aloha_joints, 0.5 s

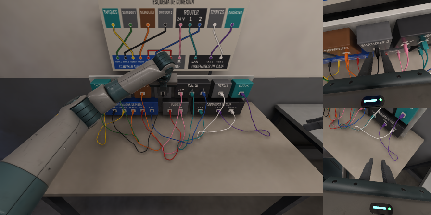R joints 128 96 -109 107 106 -77 -23, 504 -553 243, 47 33 -82, 57 -82 -1, 30. L joints 81 8 -65 79 44 -95 59, 799 -9 206, 56 0 -83, 0 -100 -1, 29. Torso joints 647. Base. Head 0 36. Camera 140 -2 589, 81 0 -59, 0 -100 0
[1.406, 0.136, -1.126, 1.377, 0.768, -1.663, 1.022, 0.23, 2.240, 1.683, -1.906, 1.865, 1.841, -1.342, -0.393, 0.23, 0.647, 0.000, 0.000, 0.000, -0.002, 0.628]

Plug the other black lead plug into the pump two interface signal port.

[1.374, 0.417, -1.029, 1.817, 0.923, -1.792, 1.026, 0.23, 2.239, 1.683, -1.907, 1.865, 1.841, -1.341, -0.393, 0.23, 0.648, 0.000, 0.000, 0.000, -0.003, 0.628]
